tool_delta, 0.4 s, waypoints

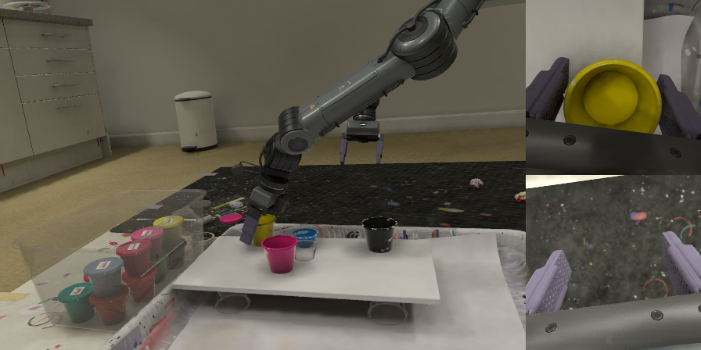R 264 293 1266, -24 82 -51, -95 -9 31, 94. L -54 372 975, -38 90 19, 45 0 89, 86. Base. Camera 480, -2 24 97, 99 10 0

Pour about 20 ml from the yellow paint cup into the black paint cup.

R500500500 L500500500500500500493
